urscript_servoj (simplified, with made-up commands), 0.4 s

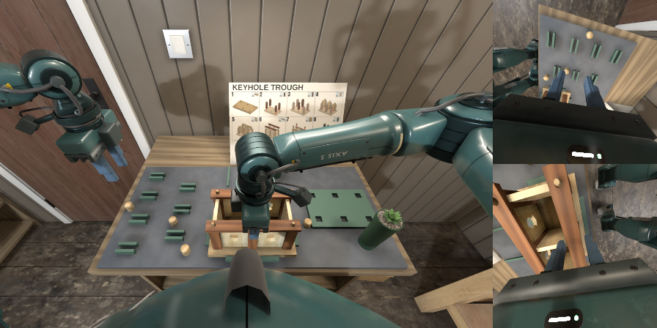R joints 88 19 -98 116 -95 83 7, 331 -16 142, 0 -1 -100, -100 -1 0, 37. L joints 112 63 -110 111 -80 86 -44, 421 296 231, 0 -1 -100, 100 1 0, 37. Torso joints 447. Base. Head 0 45. Camera 111 0 557, 71 0 -71, 0 -100 0
right: servoj([1.5441, 0.3346, -1.7184, 2.0260, -1.6630, 1.4480, 0.1233])
right: rq_move(170)
left: servoj([1.9499, 1.1059, -1.9126, 1.9310, -1.4043, 1.5073, -0.7694])
left: rq_move(170)
set_torso([0.447])
set_base([0.000, 0.000, 0.0000])
set_head([0.0016, 0.7853])

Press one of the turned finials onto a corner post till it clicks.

right: servoj([1.6134, 0.4909, -1.6560, 2.1044, -1.5722, 1.5003, -0.0041])
left: servoj([1.8813, 1.1350, -1.9436, 1.8566, -1.4624, 1.4429, -0.5526])
set_base([0.000, 0.000, -0.0002])
